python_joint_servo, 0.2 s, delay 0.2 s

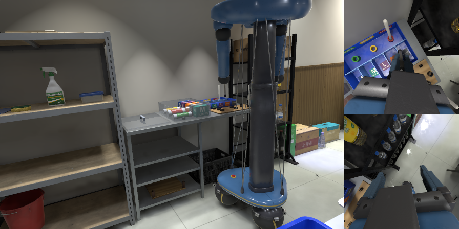R joints 30 1 128 0 -103 0, 433 -419 1055, 37 -21 -91, -50 -87 0, 94. L joints -18 16 107 1 -91 -3, 592 41 1069, 50 -19 -85, -36 -93 -1, 13. Torso joints 788. Base. Camera -1512 728 1234, 97 -5 -22, -7 -99 -7
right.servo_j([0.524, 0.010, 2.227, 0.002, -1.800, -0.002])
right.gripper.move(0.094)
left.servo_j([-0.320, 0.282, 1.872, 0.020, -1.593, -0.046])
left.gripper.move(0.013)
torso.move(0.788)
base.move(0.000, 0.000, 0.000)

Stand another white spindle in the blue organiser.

right.servo_j([0.523, 0.010, 2.227, 0.001, -1.800, -0.002])
left.servo_j([-0.149, 0.455, 1.621, 0.006, -1.659, -0.017])
left.gripper.move(0.000)
